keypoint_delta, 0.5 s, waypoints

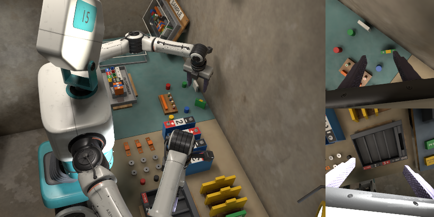R 87 920 471, 0 100 0, -12 0 -99, 128. L 229 1040 1083, 13 97 22, 88 0 -48, 70. Base. Camera 1187, 4 75 66, 100 -6 0

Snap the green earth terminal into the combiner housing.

R500500500 L535572500500501499501500502 B500500500
